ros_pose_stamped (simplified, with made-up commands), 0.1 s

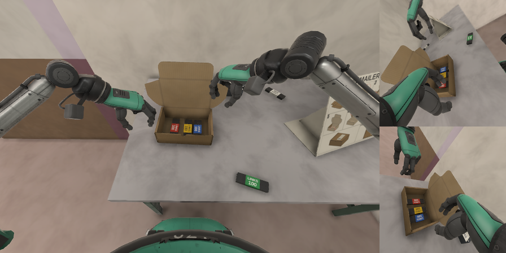R 464 -99 1029, 14 8 -99, 73 67 16, 33, tips 15 23 125, 24 71 125, 6 70 125, -10 40 66, -21 39 59. L 416 164 963, 0 0 -100, -34 94 0, 48, tips 15 -15 125, 24 -78 125, 6 -78 125, -10 -41 66, -22 -40 59. Base. Head 0 46. Camera 121 0 1320, 63 0 -78, 0 -100 0
right_pose: {position: {x: 0.4636, y: -0.0993, z: 1.0294}, orientation: {x: 0.401, y: 0.913, z: 0.065, w: 0.050}}
right_gripper: {position: 0.0327}
right_thumb: {thumb_x: 0.0150, thumb_y: 0.0231, thumb_z: 0.1245}
right_index: {index_x: 0.0238, index_y: 0.0711, index_z: 0.1251}
right_middle: {middle_x: 0.0060, middle_y: 0.0704, middle_z: 0.1250}
right_ring: {ring_x: -0.0098, ring_y: 0.0399, ring_z: 0.0658}
right_little: {little_x: -0.0214, little_y: 0.0390, little_z: 0.0594}
left_pose: {position: {x: 0.4159, y: 0.1638, z: 0.9635}, orientation: {x: -0.173, y: 0.985, z: -0.001, w: 0.001}}
left_gripper: {position: 0.0483}
left_thumb: {thumb_x: 0.0151, thumb_y: -0.0152, thumb_z: 0.1245}
left_index: {index_x: 0.0236, index_y: -0.0784, index_z: 0.1255}
left_middle: {middle_x: 0.0062, middle_y: -0.0784, middle_z: 0.1253}
left_ring: {ring_x: -0.0098, ring_y: -0.0407, ring_z: 0.0660}
left_little: {little_x: -0.0218, little_y: -0.0395, little_z: 0.0594}
base: {forward: 0.0000, left: 0.0000, turn_left: 0.000}
head: {pan: 0.000, tilt: 0.800}

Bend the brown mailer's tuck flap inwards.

right_pose: {position: {x: 0.4884, y: -0.0612, z: 1.0633}, orientation: {x: 0.519, y: 0.845, z: 0.101, w: 0.081}}
right_gripper: {position: 0.0247}
right_thumb: {thumb_x: 0.0150, thumb_y: 0.0261, thumb_z: 0.1235}
right_index: {index_x: 0.0238, index_y: 0.0701, index_z: 0.1251}
right_middle: {middle_x: 0.0060, middle_y: 0.0694, middle_z: 0.1250}
right_ring: {ring_x: -0.0098, ring_y: 0.0409, ring_z: 0.0658}
right_little: {little_x: -0.0204, little_y: 0.0390, little_z: 0.0594}
left_pose: {position: {x: 0.4160, y: 0.1638, z: 0.9635}, orientation: {x: -0.173, y: 0.985, z: -0.002, w: 0.001}}
left_gripper: {position: 0.0479}
left_thumb: {thumb_x: 0.0150, thumb_y: -0.0157, thumb_z: 0.1245}
left_index: {index_x: 0.0243, index_y: -0.0784, index_z: 0.1255}
left_middle: {middle_x: 0.0065, middle_y: -0.0781, middle_z: 0.1253}
left_little: {little_x: -0.0216, little_y: -0.0395, little_z: 0.0595}
base: {forward: 0.0000, left: 0.0001, turn_left: 0.000}
